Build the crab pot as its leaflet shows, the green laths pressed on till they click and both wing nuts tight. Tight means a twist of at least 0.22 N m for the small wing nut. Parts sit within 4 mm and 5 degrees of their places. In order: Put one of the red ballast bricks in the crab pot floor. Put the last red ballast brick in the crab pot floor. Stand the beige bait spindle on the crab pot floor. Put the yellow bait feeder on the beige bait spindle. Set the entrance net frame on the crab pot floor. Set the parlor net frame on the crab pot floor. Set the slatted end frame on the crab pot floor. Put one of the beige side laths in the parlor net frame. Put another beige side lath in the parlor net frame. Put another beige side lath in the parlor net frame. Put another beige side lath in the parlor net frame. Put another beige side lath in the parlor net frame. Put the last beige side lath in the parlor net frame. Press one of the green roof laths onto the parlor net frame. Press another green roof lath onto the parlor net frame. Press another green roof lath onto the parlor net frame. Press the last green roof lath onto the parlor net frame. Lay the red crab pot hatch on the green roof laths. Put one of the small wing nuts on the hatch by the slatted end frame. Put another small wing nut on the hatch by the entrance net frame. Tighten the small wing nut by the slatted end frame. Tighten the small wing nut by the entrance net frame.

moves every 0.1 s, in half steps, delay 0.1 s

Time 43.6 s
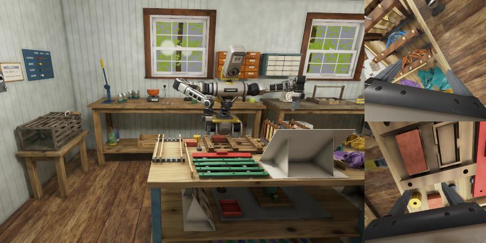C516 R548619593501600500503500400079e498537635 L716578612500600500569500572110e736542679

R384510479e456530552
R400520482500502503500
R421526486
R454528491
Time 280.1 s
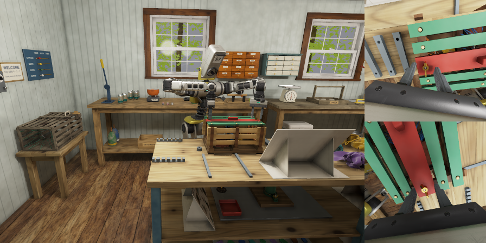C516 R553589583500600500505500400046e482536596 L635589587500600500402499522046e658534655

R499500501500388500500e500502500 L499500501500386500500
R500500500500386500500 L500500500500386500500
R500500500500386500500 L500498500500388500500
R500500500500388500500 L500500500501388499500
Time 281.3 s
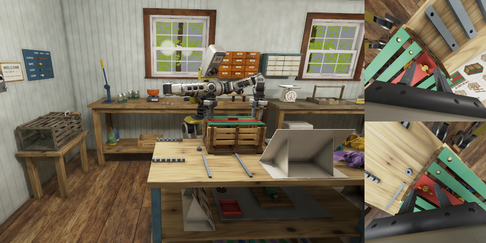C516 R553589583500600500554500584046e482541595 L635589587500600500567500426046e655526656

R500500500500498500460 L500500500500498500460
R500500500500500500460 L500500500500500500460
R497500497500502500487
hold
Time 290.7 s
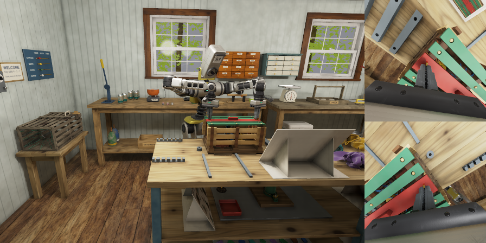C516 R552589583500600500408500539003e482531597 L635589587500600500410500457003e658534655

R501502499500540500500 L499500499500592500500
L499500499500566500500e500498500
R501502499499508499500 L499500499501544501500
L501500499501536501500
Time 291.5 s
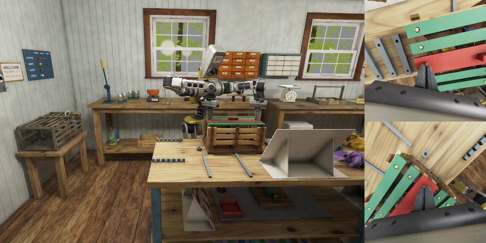C516 R552589583500600500418500557003e482530597 L635589587499600500409500541003e659536655

L500500497500534500500
L501500499500534500500
L501500499500534500500
L500500500500534500500
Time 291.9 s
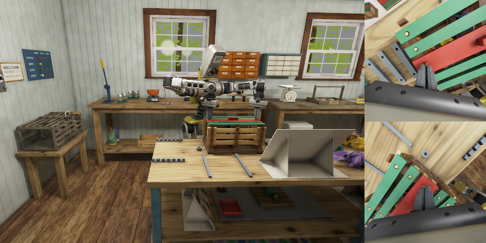C516 R552589583500600500418500557003e482530597 L635589587499600500423500564003e659536655

L499500499500548500500
L499500499500578500500
L499500499500598500500
L500500500500604500500
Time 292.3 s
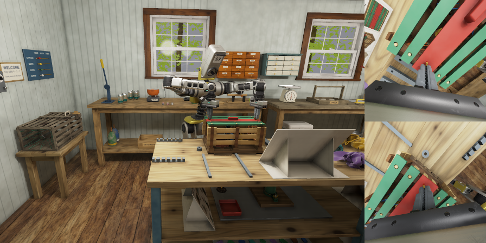C516 R552589583500600500418500557003e482530597 L635589587500600500461500592003e659537655

L500500500500594500500
L500500500500572500500
L500500500500554500500
L500500500500548500500
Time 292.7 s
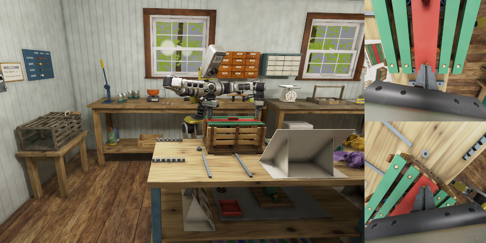C516 R552589583500600500418500557003e482530597 L635589587500600500522500598003e659539655

L500500500500542500500e499496499
L500500500500530500500
L500500500500522500500
L500500500500518500500
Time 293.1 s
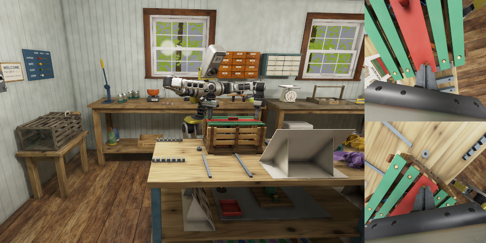C516 R552589583500600500418500557003e482530597 L635589587500600500546500589003e659539655

L500500500500518500500
L500500500501520499500
L500500500501516499500
L501500499500510500500
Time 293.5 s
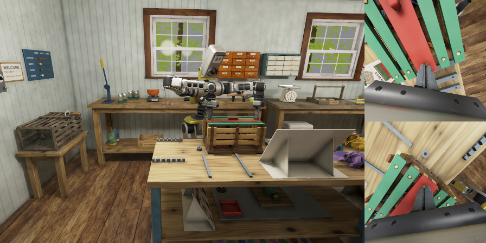C516 R552589583500600500418500558003e482530597 L635589587500600500555500583003e659539655

hold
hold
R501502499500502500527 L501500499500504500527
hold
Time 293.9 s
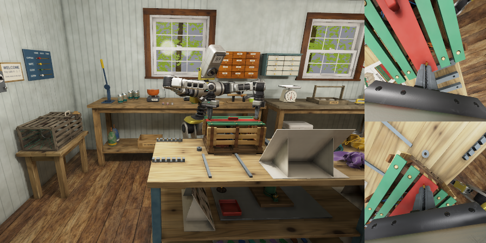C516 R552589583500600500418500558008e482530597 L635589587500600500557500582003e659539655

L500500500
hold
R500496500 L500498500
R500482500 L500484500
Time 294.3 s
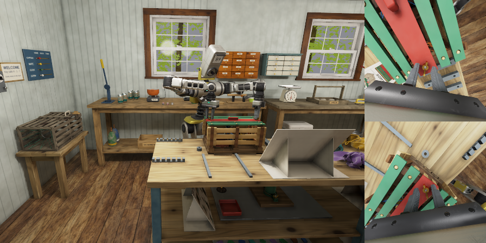C516 R552590583500600500419500558030e482530597 L635589587500600500558500581030e659539655

R497466500 L501466501
R479454497 L518452513
R454446491 L537446528
R423442484 L565444548
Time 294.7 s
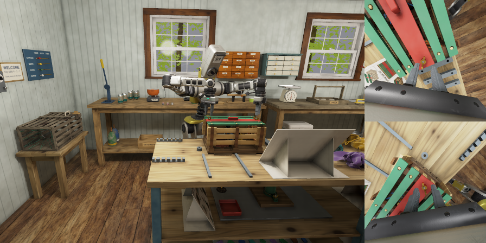C516 R547580582500600500419500558030e477528600 L640580590500600500558500581030e661535658

R397446480 L587446565
R390458479 L593456568
R400472480e434516540 L582472561
R427492485e453514531 L560492544
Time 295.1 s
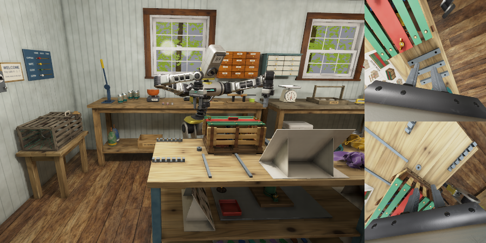C516 R528571578501600500419501558030e465530606 L656571602500600500558500581030e669533669

R454506491 L538506526
R478510494 L519510512
hold
hold
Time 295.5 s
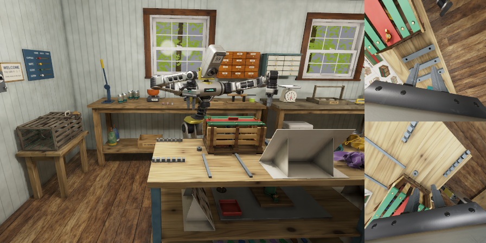C516 R519571577500600500419500558030e458533611 L664571607500600500558500581030e674534677

hold
hold
hold
hold
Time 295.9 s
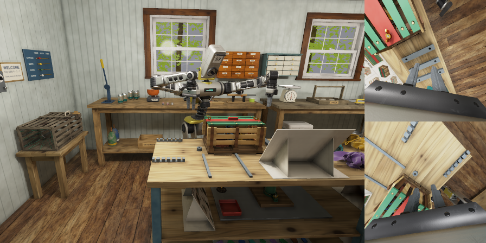C516 R519571577500600500419500558030e458533611 L664571607500600500558500581030e674534676

hold
hold
hold
hold
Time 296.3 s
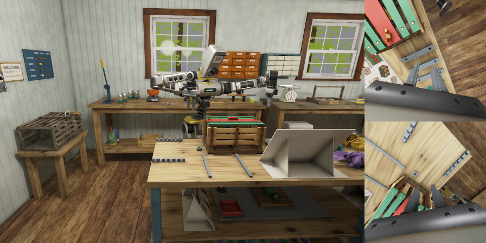C516 R519571577500600500419500558030e458533611 L664571607500600500558500581030e674534676

done
